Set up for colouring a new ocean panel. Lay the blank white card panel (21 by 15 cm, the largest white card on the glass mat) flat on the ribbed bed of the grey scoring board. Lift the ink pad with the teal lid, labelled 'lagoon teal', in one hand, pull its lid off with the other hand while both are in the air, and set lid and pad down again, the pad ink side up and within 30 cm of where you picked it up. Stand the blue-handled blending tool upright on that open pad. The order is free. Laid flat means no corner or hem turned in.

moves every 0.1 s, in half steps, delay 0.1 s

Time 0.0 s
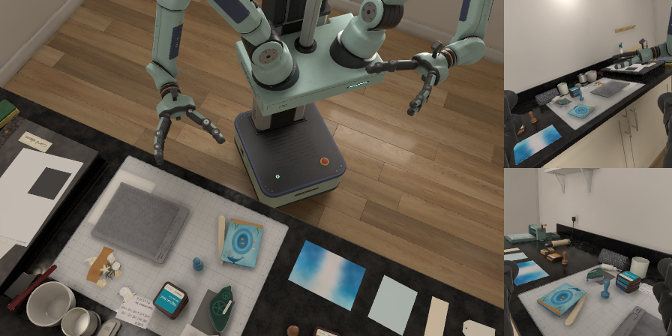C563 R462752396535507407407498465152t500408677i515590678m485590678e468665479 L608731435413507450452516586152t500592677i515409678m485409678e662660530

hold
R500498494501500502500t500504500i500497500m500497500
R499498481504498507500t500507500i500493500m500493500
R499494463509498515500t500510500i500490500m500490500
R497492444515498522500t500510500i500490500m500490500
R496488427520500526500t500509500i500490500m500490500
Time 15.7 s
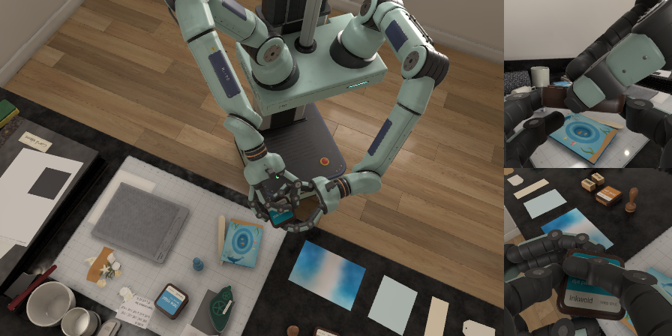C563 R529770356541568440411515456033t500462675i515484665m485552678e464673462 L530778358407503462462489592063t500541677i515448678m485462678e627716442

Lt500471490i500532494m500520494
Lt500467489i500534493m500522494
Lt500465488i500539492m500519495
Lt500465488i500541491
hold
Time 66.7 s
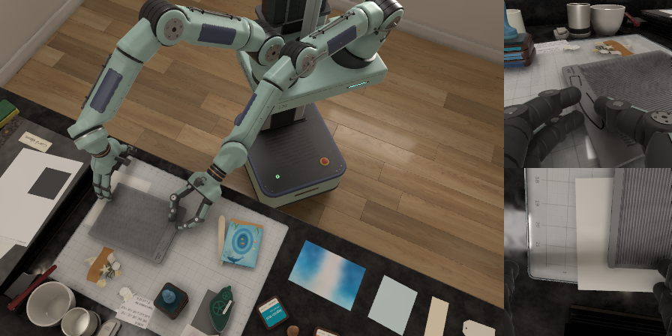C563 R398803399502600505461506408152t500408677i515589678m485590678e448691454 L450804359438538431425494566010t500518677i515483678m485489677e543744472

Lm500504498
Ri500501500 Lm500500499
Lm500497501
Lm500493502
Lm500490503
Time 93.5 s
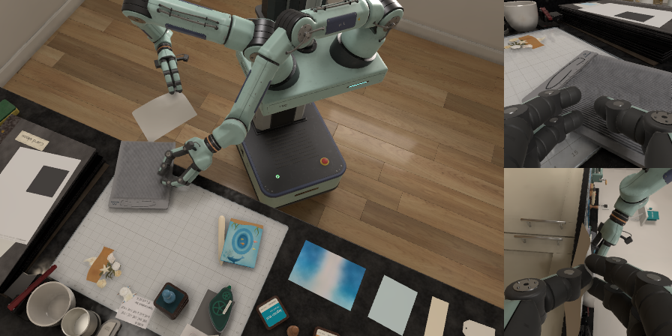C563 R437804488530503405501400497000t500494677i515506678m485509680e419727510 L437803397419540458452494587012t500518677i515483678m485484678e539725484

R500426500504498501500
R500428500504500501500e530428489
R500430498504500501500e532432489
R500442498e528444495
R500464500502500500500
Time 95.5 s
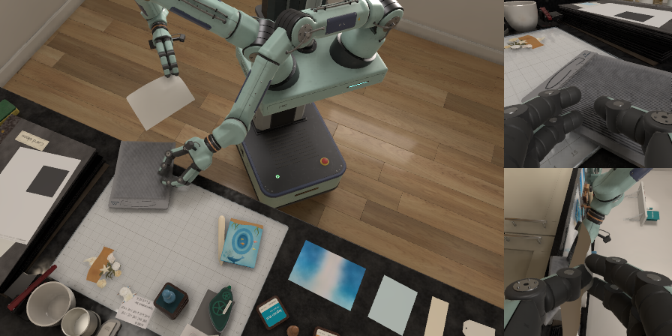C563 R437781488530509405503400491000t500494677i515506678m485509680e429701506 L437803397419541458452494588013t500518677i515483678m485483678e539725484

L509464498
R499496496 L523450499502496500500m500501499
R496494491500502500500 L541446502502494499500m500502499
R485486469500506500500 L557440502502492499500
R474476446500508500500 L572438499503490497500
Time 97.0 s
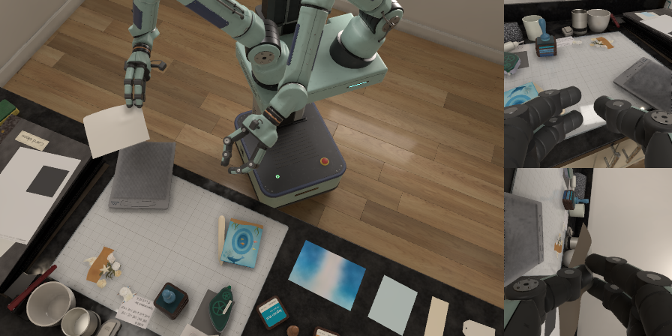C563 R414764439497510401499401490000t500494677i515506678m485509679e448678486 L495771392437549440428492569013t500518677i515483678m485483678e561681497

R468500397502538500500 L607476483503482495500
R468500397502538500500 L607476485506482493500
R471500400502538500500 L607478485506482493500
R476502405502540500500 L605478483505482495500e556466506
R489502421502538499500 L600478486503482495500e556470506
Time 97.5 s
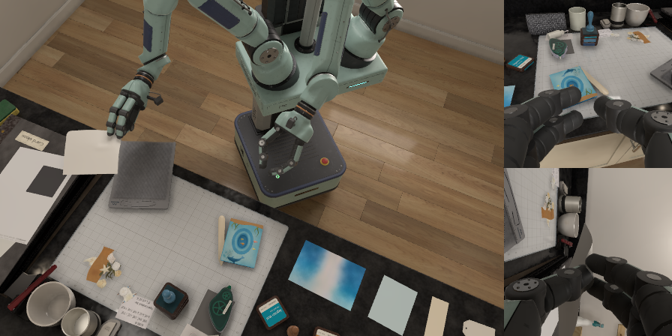C563 R405763412465511407496401490000t500494677i515506678m485508679e458672477 L523765388450555433417493556013t500518677i515483678m485483678e573671500

R499502436502536499500 L597478489503482495500e554472507
R505502448502536499500 L594484496505484497500e545474511
R508504452502534499500 L588488503505486497500e537478515
R509504455502532500500 L584494511503486495500e534480519
R509504457502532500500 L585494515503486495500
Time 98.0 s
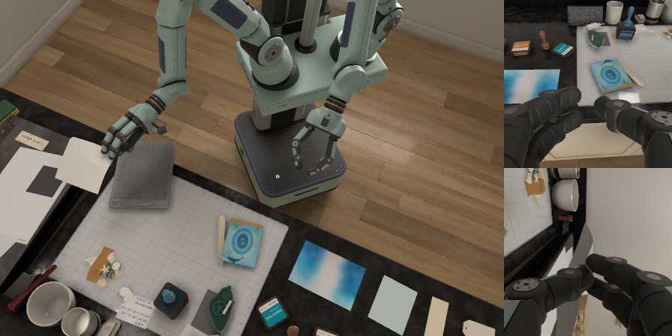C563 R404764397438513423492401491000t500494677i515507678m485508679e464670471 L549761386462559429410494543013t500518677i515483678m485483678e586664503

R509504457502532499500 L586496517503486497500
R512504460502532499500 L586496517503484497500
R515506463500532500500 L584496519503484497500
R522508470500532500500m500487494 L584496519505486495500
R529512476500532498500 L588498518505486495500
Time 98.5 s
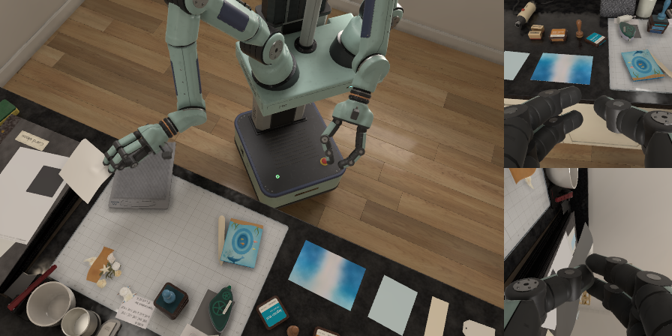C563 R406765386419514443489401493000t500494677i515507678m485508679e465673461 L572760392474562426405496530013t500518677i515483678m485483678e595659509

R533512483500534498500 L592496519503484497500
R536514488502536500500 L592496521503484497500
R538516489502536500500 L594496519505484495500e547486518
R540518487500536500500 L597496518505484495500e549488518
R542518490500538500500 L594496519503484497500e543490519
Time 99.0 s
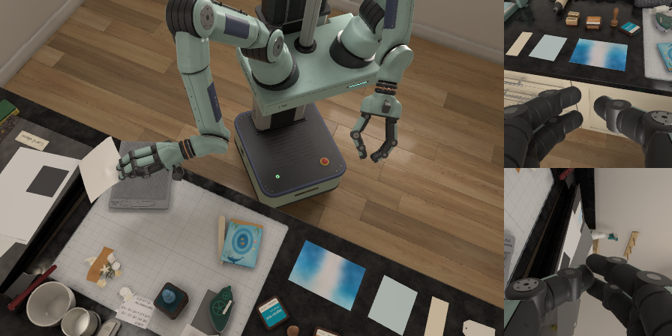C563 R415769383406515471485401496000t500494677i515507678m485508679e468680446 L597759397486565426401498517013t500518677i515483678m485483678e605655515

R540522498500540498500 L570498515503488497500e529494515
R538524505500540498500 L543500511503492497500
R536528511500538498500 L520500503
R535528515500538500500 L506498501
R532524514500534500500 L502498500
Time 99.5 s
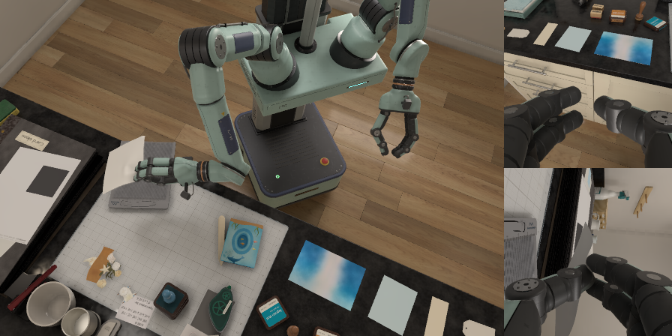C563 R426775385402517505483401501000t500494677i515507678m485508679e475689430 L611759400493567426400500509013t500518677i515483678m485483678e613654518

R524518510500526500500
R512510509500516500500 L500500500
R505504505
hold
hold
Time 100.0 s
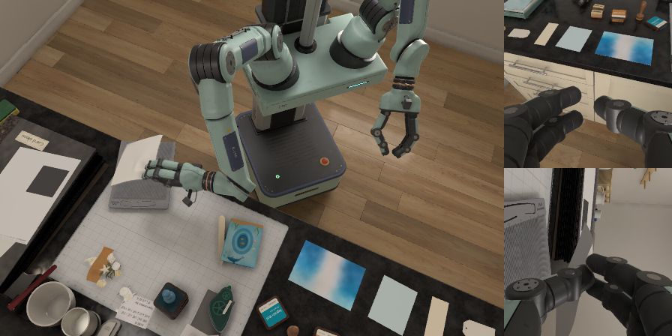C563 R430779387404517520483401504000t500494677i515507678m485507678e481695422 L611758400493567426400500509013t500518677i515483678m485483678e613654518

hold
R500504500499500498500
R500510500499500496500
R502516500500500494500
R502524499500500494500
R504528499498500491500
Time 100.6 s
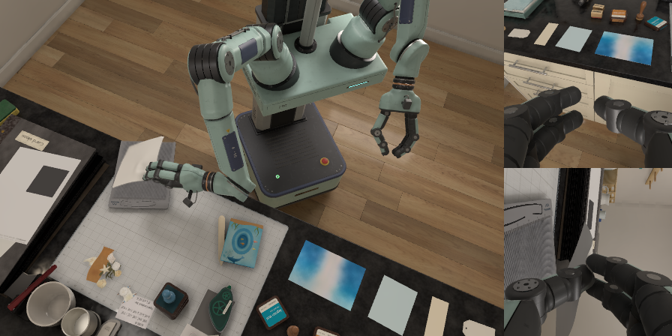C563 R431781387404520520480402504000t500494677i515507678m485507678e481695422 L611758400493567426400500509013t500518677i515483678m485483678e613654518

R504530499498500491500e486512499
R504528499498500491500
R502528499498500491500
R502520499498500493500
R502512500499500496500
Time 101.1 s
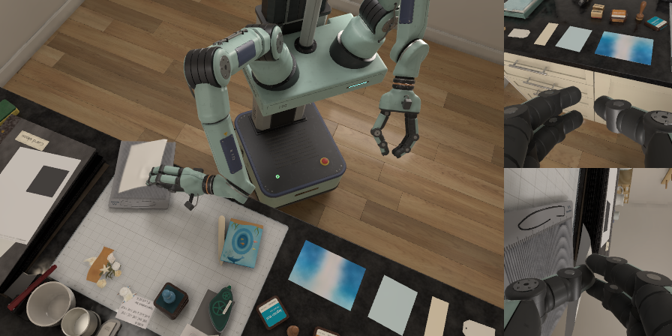C563 R432789387406528520473404506000t500495677i515507679m485507678e478698421 L611758400493567426400500509013t500518677i515483678m485483678e613654518

R502506500 L500500500
hold
R500500500
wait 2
R498500501
R493502502
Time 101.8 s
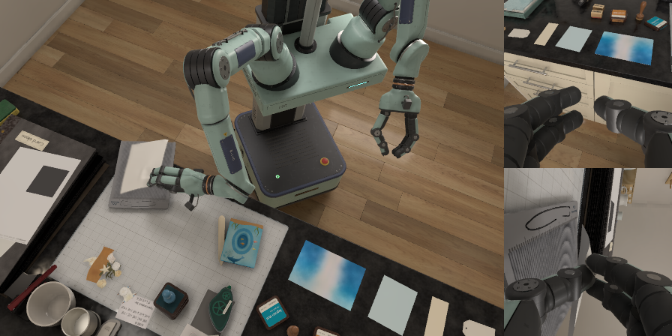C563 R432791387406529520472404506000t500495677i515507679m485507678e478698421 L611758400493567426400500509013t500518677i515483678m485483678e613654518

R489504503
R486506505
R488506505
R491504504
hold
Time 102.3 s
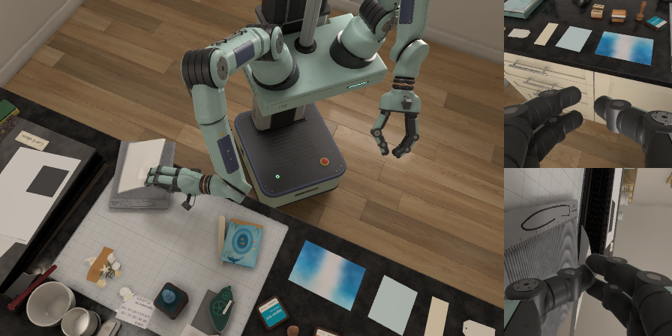C563 R429792388406529520472404506000t500495677i515507679m485507678e476699421 L611758400493567426400500509013t500518677i515483678m485483678e613654518

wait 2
R500500500t500510495i500491496m500491496
Rt500495498i500505498m500505498
Rt500477500i500520500m500520500
Rt500473500i500525500m500525500
Rt500476501i500522501m500521501
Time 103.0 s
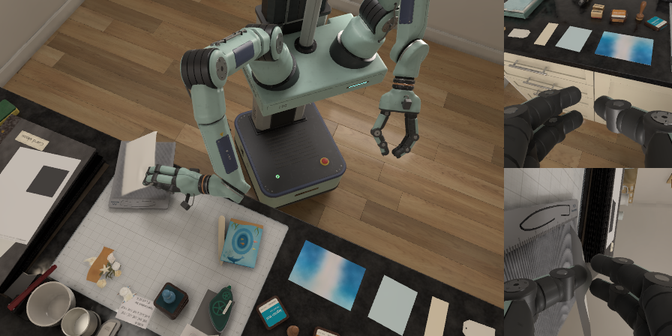C563 R429792388406529520472404506013t500482676i515517678m485518678e476699421 L611758400493567426400500509013t500518677i515483678m485483678e613654518

Rt500489500i500511500m500511500
Rm500504500
hold
hold
hold
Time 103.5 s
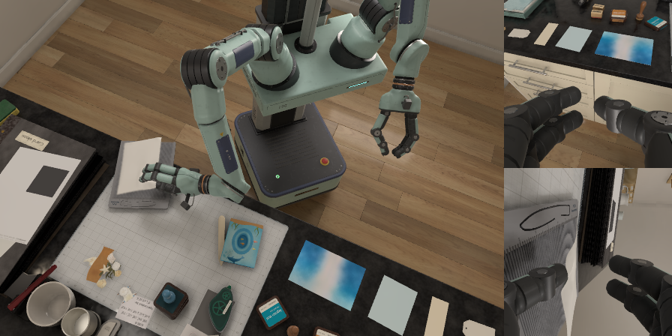C563 R429792388406529520472404506045t500465676i515533678m485533678e476699421 L611758400493567426400500509013t500518677i515483678m485483678e613654518

R500500500499500498500
R500500500499500496500
R500500500499500489500
R498502500496500483500
R498502501495500478500
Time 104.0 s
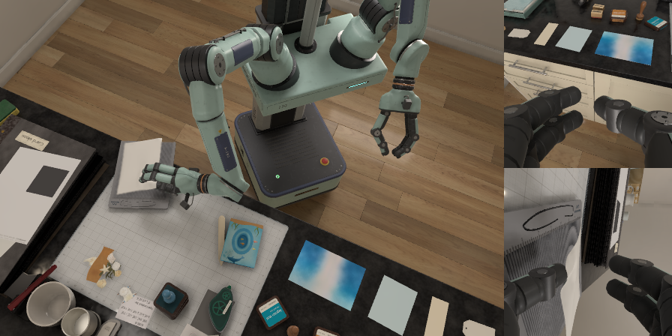C563 R429792388408534520466406507045t500465676i515533678m485533678e475698423 L611758399493567426400500509013t500518677i515483678m485483678e613654518

R498504501496500476500
R496502501494500476500e470478538
R496502501494500476500
R496504501494500474500
R498506500494500474500
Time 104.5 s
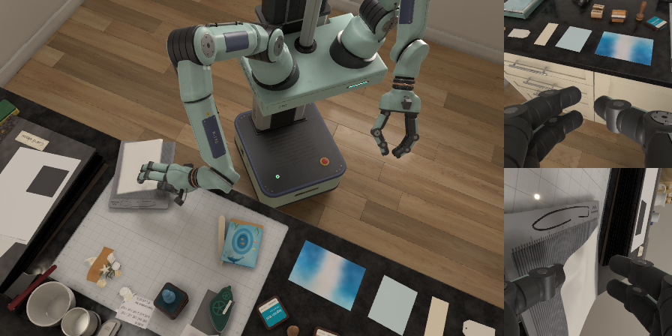C563 R428794388418554518447416511045t500465676i515533678m485533678e468691432 L611758400493567426400500509013t500518677i515483678m485483678e612654518

R498506501495500472500
R496508501495500472500
R496508501493500471500
R498508500493500471500
R498506500495500472500
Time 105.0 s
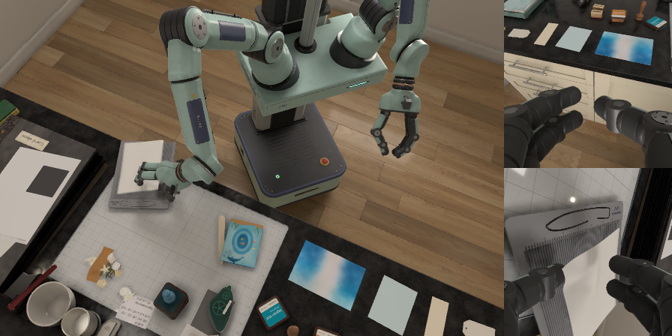C563 R428797388434574514428433516045t500465676i515533678m485533678e463686442 L611758400493567426400500509013t500518677i515483678m485483678e612654518

R500506500495500472500
R502506499494500474500
R505506497494500476500
R507506498494500476500
R509504496494500476500
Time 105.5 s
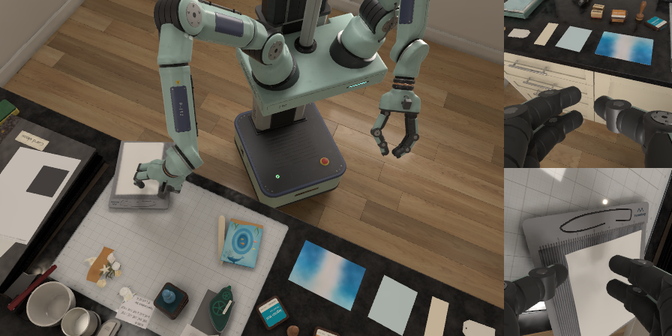C563 R429799387454588510414453519045t500465676i515533678m485533678e460683450 L611758400493567426400500509013t500518677i515483678m485483678e612654518

R511504497495500478500
R516504496497500481500
R518502494496500483500
R518498494496500484500
R517486496497500487500
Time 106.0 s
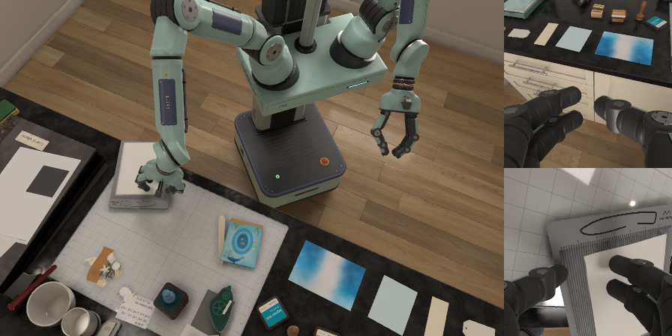C563 R433800386471595506407470520045t500465676i515533678m485533678e457682454 L611758399493567426400500509013t500518677i515483678m485483678e612654518

R520470495498500491500
R522452493499500496500e510482517
R522438495
R519430497
R520424493
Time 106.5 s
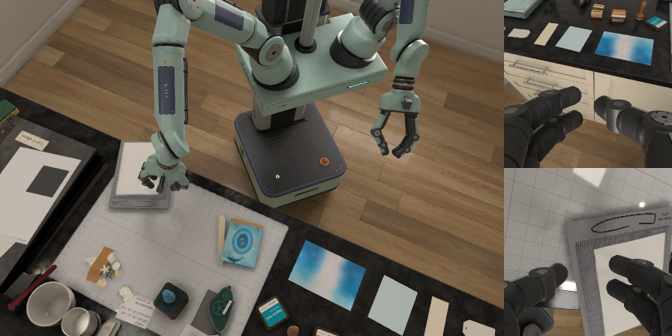C563 R438789384476597505405475521045t500465676i515533678m485533678e460678458 L611758400493567426400500509013t500518677i515483678m485483678e612654518

R516434494
R511452497
R506472500
hold
hold
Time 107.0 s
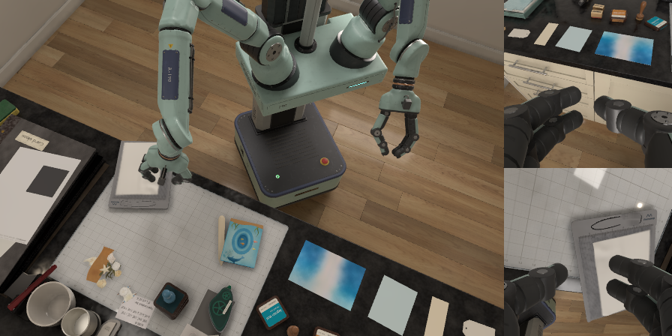C563 R442776383476597505405476520045t500465676i515533678m485533678e465673461 L611758400493567426400500509013t500518677i515483678m485483678e612654518

hold
Ri500501500
Rt500487503i500513502m500513502
Rt500457502i500540501m500540501
Rt500434491i500562494m500562494
Rt500434479i500566482m500566482
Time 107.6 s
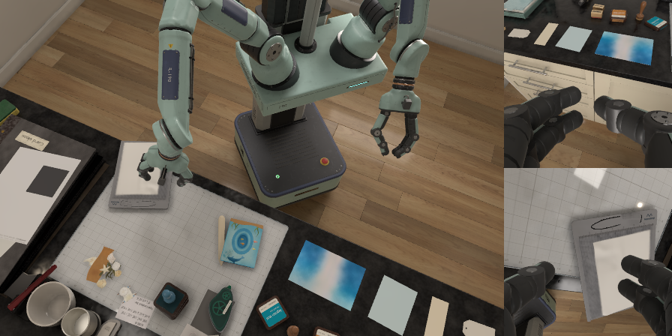C563 R442776383476597505405476520097t500438680i515558681m485558681e465673461 L611758400493567426400500509013t500518677i515483678m485483678e612654518

Rt500457480i500547481m500547481
Rt500478486i500526485m500527485
Rt500493494
Rm500504497
Rt500498498i500502499
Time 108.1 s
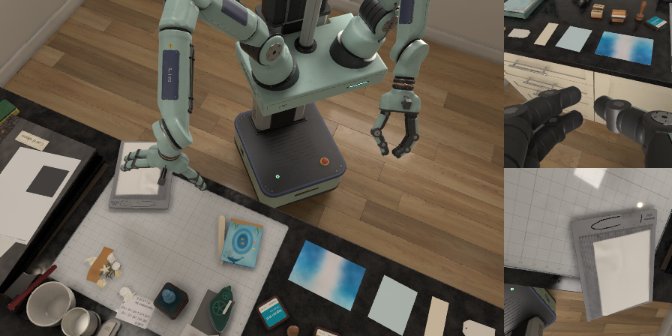C563 R442776383476597505405476521152t500383659i515617661m485618661e465673461 L611758400493567426400500509013t500518677i515483678m485483678e612654518

Rt500501501i500499500
R494502507500498498500t500501500i500499500
R487506517499496496500t500504503i500496502m500497502
R477514535500494492500t500501501i500499500m500498501
R466522553499492489500t500501501i500498501
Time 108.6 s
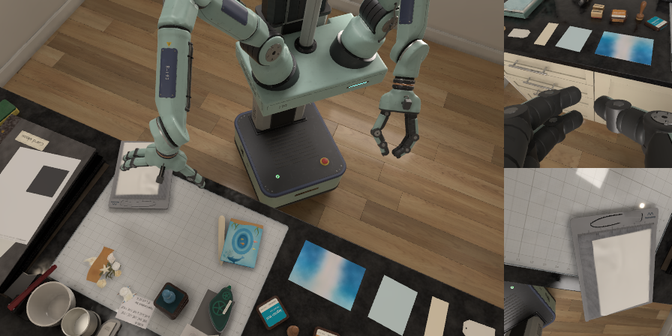C563 R440777386478597504404478519152t500384659i515614662m485617661e465672462 L611758399493567426400500509013t500518677i515483678m485483678e612654518

R463526559499492487500i500501500m500498501
R467522551499492489500
R470520544498492491500i500501499
R471522542498494491500e488500524
R472528545500494492500e477506525
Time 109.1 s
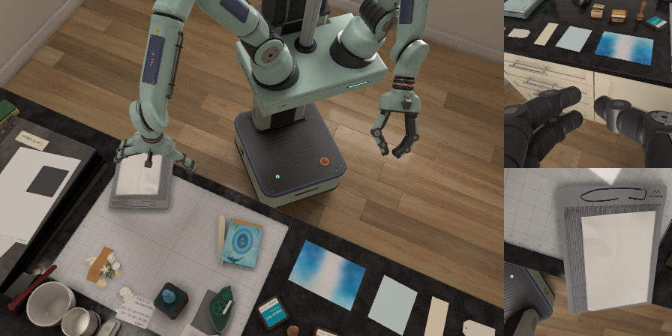C563 R431783399487599502401487511152t500385660i515614662m485615662e466669470 L611758399493567426400500509013t500518677i515483678m485483678e612654518

R470532546500494492500e473508524
R470536544500494494500e476510521
R472540545500496494500
R472542545500496494500
R470542544498494493500
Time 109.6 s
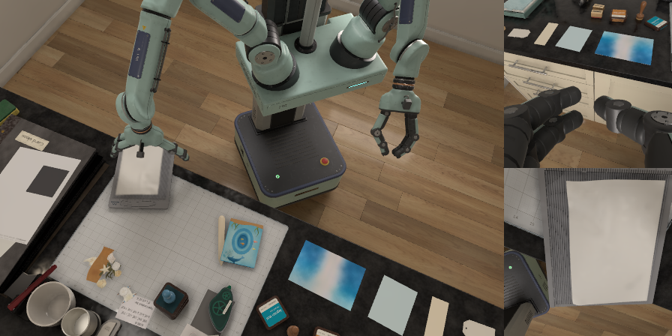C563 R424792411494600501400494506152t500385660i515613663m485615662e460671476 L611758400493567426400500509013t500518677i515483678m485483678e612654518

R470542544498494493500
R473538541500496494500
R482528531
R489518520500498498500
R495510511
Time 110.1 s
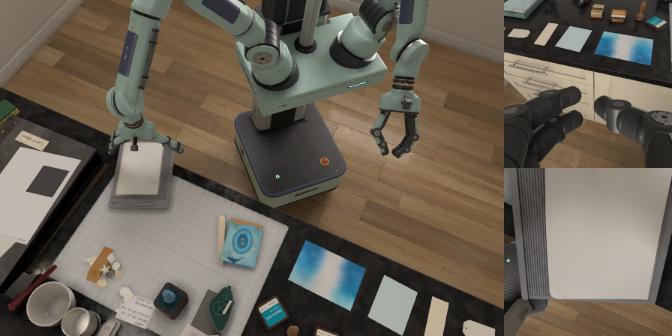C563 R418802421499600500400499502152t500385660i515613663m485615662e453675479 L611758400493567426400500509013t500518677i515483678m485483678e613654518

hold
hold
R500498498
hold
R498504500
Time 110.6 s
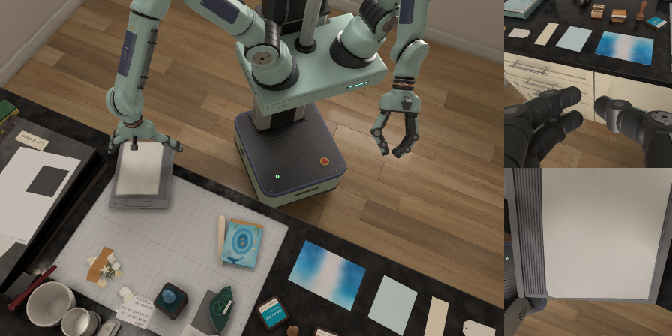C563 R417803422500600500400500502152t500385660i515613663m485615662e452676480 L611758400493567426400500509013t500518677i515483678m485483678e612654518

R498512500
R498520500500500502500
R498522500
R498520500
R498518501
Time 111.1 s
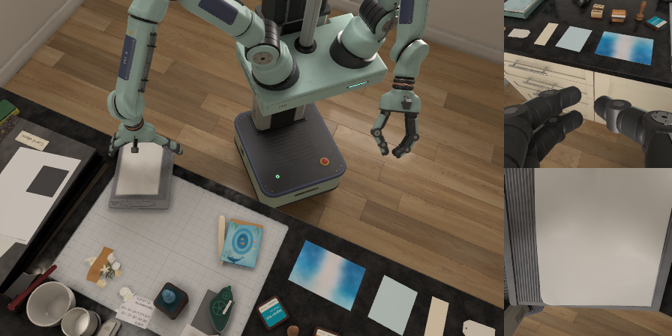C563 R417807422499600500400499502152t500385660i515613663m485615662e450678479 L611758400493567426400500509013t500518677i515483678m485483678e612654518

R500516500
R502514500
R502510500
R500508500
hold
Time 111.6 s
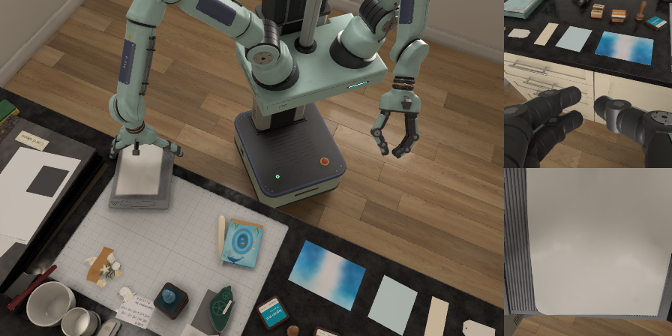C563 R417811422499600500400499502152t500385660i515613663m485615662e448680478 L611758400493567426400500509013t500518677i515483678m485483678e612654518

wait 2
Rt500500501i500498501m500498501
Rt500504504i500495504m500494504
Rt500508506i500495504
Rt500507505i500495504m500495503
Rt500505504i500495504m500495503
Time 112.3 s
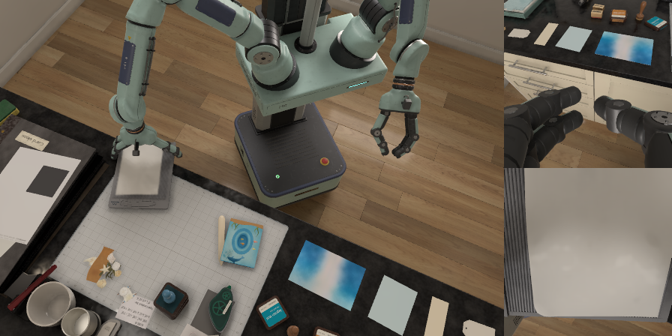C563 R416811422499600500400499502152t500390664i515609666m485610665e448680478 L611758400493567426400500509013t500518677i515483678m485483678e612654518

Rt500498499i500499501m500498502
Rt500502501i500496502m500497502
Rt500509504i500491504m500493503
Rt500515508i500486507m500488506
Ri500487506
Ri500487506m500489506
Rt500513507m500488506
Rt500514507i500487507
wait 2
R500500500
R500498500
R500494500
